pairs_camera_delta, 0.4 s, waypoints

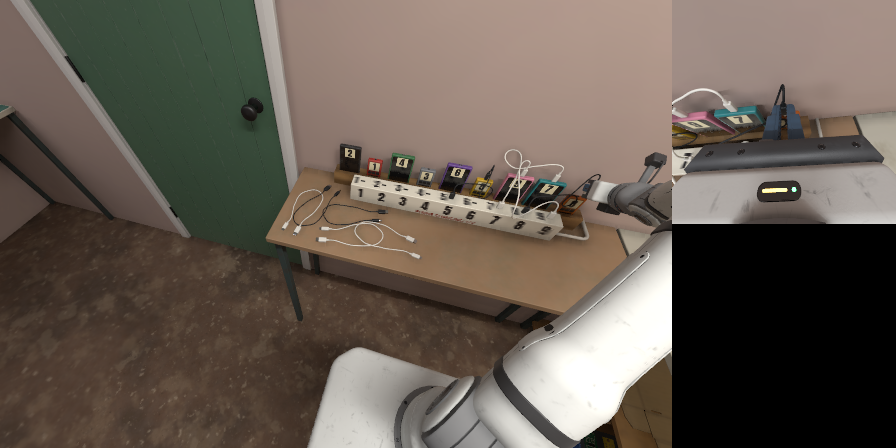R 689 -95 757, 25 -26 93, 95 25 -18, 8. Base. Camera 705, 0 -62 -78

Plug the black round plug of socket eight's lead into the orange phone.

position x=+8 y=-1 z=+20 rotation rx=-1.5 ry=-0.9 rz=-1.2 grip=-2 | base forward=+0 left=+0 turn_left=+0.0
